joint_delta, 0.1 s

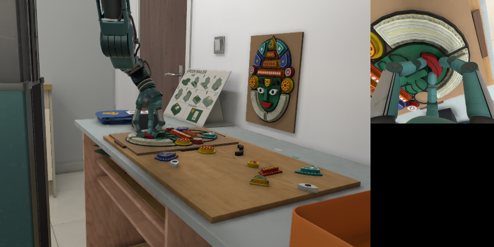R joints -74 22 59 -34 -102 -61, 241 349 49, -1 0 -100, -70 72 1, 27, tips 0 -21 152, 20 12 152, -18 10 152. Torso joints 822. Base. Camera 67 -801 302, 25 95 -18, 97 -25 3

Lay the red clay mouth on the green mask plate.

R500500500500500500498 B500500500
